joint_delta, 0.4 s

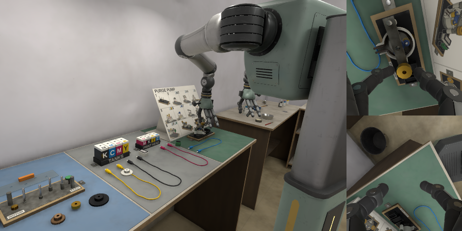R joints 108 56 -126 115 -66 0 -24, 462 -313 147, 1 0 -100, -98 18 -1, 50, tips 0 -35 145, 23 103 129, 0 33 147, -23 101 131. L joints 86 -4 -108 67 -71 2 -18, 540 -66 86, 1 -1 -100, 100 0 1, 29, tips 0 24 145, 23 -95 136, 0 -23 147, -23 -98 133. Torso joints 827. Base. Camera -362 702 427, 82 -51 -26, -51 -86 7

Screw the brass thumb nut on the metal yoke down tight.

R500500500500500500500501t500500500i500500500m500500500r500502498 L493502511495492494986501t500500500i500492494m500500500r500496496 B500500500
